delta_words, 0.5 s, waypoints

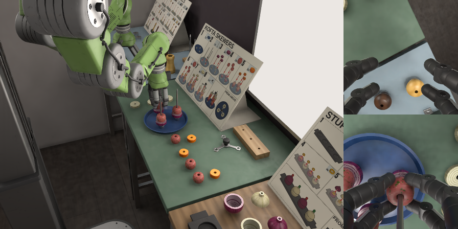R -60 730 1063, 0 100 0, -34 0 94, 10, tips 19 -14 146, 18 12 145, -18 12 146, -18 -13 146. L -205 666 1283, 0 100 -1, -99 0 17, 55, tips 18 36 146, 18 -36 147, -18 -36 147, -18 36 146. Base. Camera 795, 0 59 80, 100 1 0

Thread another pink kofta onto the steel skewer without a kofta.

R down 1 near 1 tipaway 0 open 2t500499500i500501500m500501500r500498500 L right 0 tipaway 0 close 23t500491500i500510500m500510500r500490500 B500500500
